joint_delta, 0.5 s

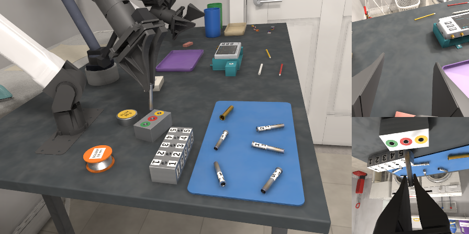R joints 21 -38 139 52 120 32, 255 -295 988, 55 -32 -77, 36 92 -12, 11. L joints -63 -53 170 34 26 103, 265 325 996, 89 -22 -39, -35 -90 -28, 75. Camera 447 -806 1204, -23 85 -48, 97 21 -10

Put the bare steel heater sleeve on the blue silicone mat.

R550652425499544374499
